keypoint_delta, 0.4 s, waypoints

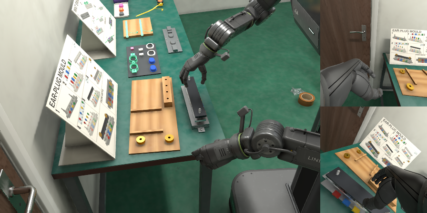R 77 691 905, 1 100 -6, -99 0 -14, 47, tips 13 9 104, 17 69 106, 3 69 105, -11 70 103, -23 71 92. L 69 660 556, -29 73 61, 90 0 43, 18, tips 12 -18 104, 13 -61 106, 5 -36 62, -9 -33 55, -18 -33 50. Base. Camera 812, -5 66 75, 100 7 0

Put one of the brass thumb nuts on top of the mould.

R500498500505499501494499499t500496501i501506501m501503501r500495499l500499500 L500500500504500502496500498t500501500i500500500m500500500r500500499l500500500
